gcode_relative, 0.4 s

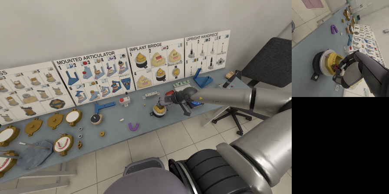R 418 -201 75, 34 -9 -94, 23 97 -1, 3, tips 14 27 90, 15 47 92, 6 37 60, -8 34 53. Base. Head -14 54. Camera 121 -21 615, 57 -14 -81, -24 -97 0

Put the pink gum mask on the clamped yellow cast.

G91 G1 X-1.5 Y0.9 Z1.1 A3.5 B10.7 C-1.5 S0.0
